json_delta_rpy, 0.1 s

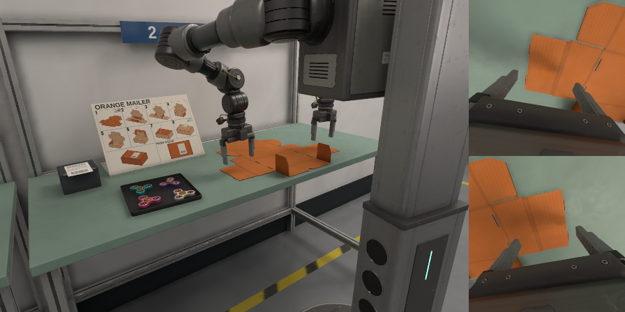R 531 -240 64, -1 5 -100, 19 -98 -5, 110. L 441 220 65, 1 -5 -100, 20 -98 5, 110. Base. Camera -543 632 434, 88 -35 -32, -38 -92 -3

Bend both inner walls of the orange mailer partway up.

{"right": {"position": {"x": 1.0, "y": 1.9, "z": -18.2}}, "left": {"position": {"x": 1.5, "y": -0.4, "z": -18.1}}}
